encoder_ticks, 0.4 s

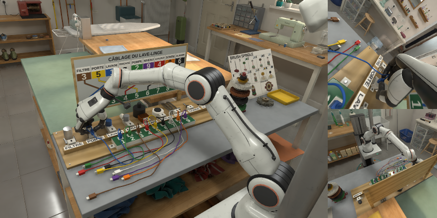R joints -17 44 66 24 63 -115, 744 327 50, 22 0 -97, 0 100 0, 5, tips 24 48 154, 25 86 157, 9 61 105, -14 57 93, -30 55 84. Torso joints 401. Base. Camera -167 578 727, 70 -50 -51, -55 -83 6
1860,2552,2802,2325,2759,739,5,24,48,154,25,86,157,9,61,105,-14,57,93,-30,55,84,401,0,0,2048

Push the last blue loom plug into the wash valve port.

1859,2554,2805,2330,2753,736,0,25,48,155,27,76,156,9,62,105,-14,57,93,-30,55,84,401,0,0,2048
